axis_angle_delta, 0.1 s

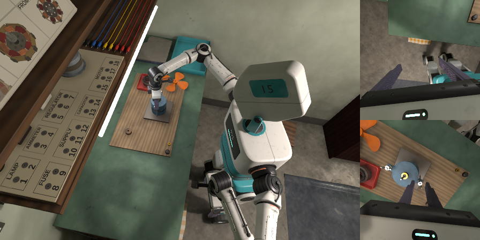R 486 -348 1008, 1 0 -100, -5 100 0, 36. L 272 240 1080, 0 0 -100, 0 -100 0, 128. Base. Camera 484 462 2103, -10 -53 -84, -99 9 6

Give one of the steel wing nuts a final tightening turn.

right position: -0.2 -0.5 3.0; rotation: -0.02 0.02 1.00 7.5
left position: 0.0 0.0 0.0
base: 0.0 0.0 0.0
